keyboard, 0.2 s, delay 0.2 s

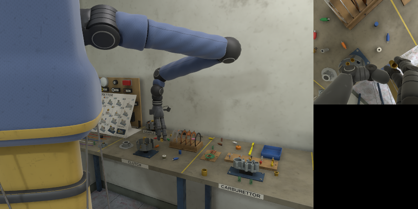R -15 482 1329, -3 100 2, 29 3 -96, 23, tips 0 31 124, 15 89 177, -15 64 179. Base. Camera 632, -1 22 97, 100 4 0

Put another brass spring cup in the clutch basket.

> a42 f4 w21 q6 x1
